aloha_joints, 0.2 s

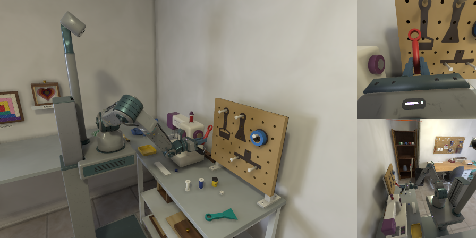R joints 92 62 47 129 -56 -59 152, 514 -298 252, 100 -7 6, -8 -99 9, 17. Torso joints 601. Base. Camera -166 -1123 722, 50 81 -31, 85 -52 1
[1.614, 1.088, 0.823, 2.254, -0.972, -1.036, 2.655, 0.15, 0.601, 0.000, 0.000, 0.000]

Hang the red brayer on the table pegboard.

[1.625, 1.175, 0.880, 2.155, -1.105, -1.127, 2.728, 0.00, 0.601, 0.000, 0.000, 0.000]
